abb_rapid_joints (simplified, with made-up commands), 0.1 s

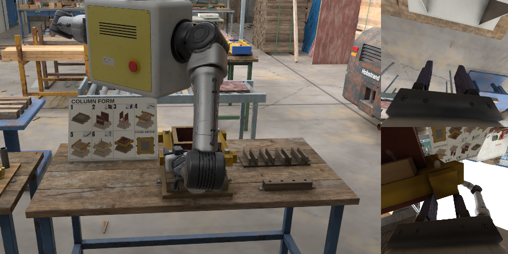R joints -40 24 -35 113 141 -26 29, 134 -23 201, 54 84 -1, -84 54 0, 34. L joints 86 75 -115 87 90 -61 -126, 449 561 288, 1 0 -100, -67 74 0, 49. Torso joints 540. Camera -930 -883 826, 76 55 -36, 59 -81 2
T_ROB_R: MoveAbsJ [-40.0,24.5,-35.1,112.9,140.9,-25.6,29.5], v10, fine, tool0;
T_ROB_R: g_MoveTo 34.4;
T_ROB_L: MoveAbsJ [86.5,75.2,-115.4,87.2,90.3,-60.8,-125.7], v10, fine, tool0;
T_ROB_L: g_MoveTo 48.6;
Set_torso [540.2];

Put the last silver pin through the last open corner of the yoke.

T_ROB_R: MoveAbsJ [-45.8,28.0,-31.0,117.0,142.2,-28.0,28.8], v300, fine, tool0;
T_ROB_L: MoveAbsJ [86.5,75.2,-115.4,87.2,90.2,-60.7,-125.6], v10, fine, tool0;
